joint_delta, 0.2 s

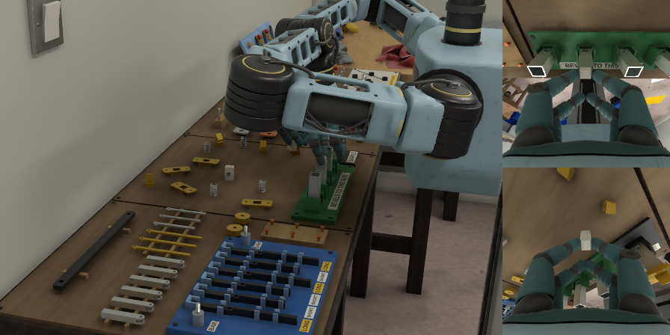R joints 117 53 -112 127 -72 78 22, 359 -152 60, -8 7 -99, -69 -73 0, 9, tips 18 -13 130, 19 12 131, -19 5 128, -19 -7 128. L joints 99 23 -84 122 -66 91 10, 262 13 98, -22 0 -97, 0 -100 0, 18, tips 19 16 131, 19 -18 131, -19 -9 128, -19 8 128. Torso joints 586. Base. Camera 90 1297 573, 23 -90 -37, -97 -26 2

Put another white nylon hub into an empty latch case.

R563500537554564511730491t500511496i500482492m500490495r500510495 L501484508476506525436510t500506500i500496500m500491502r500511502 B500500500
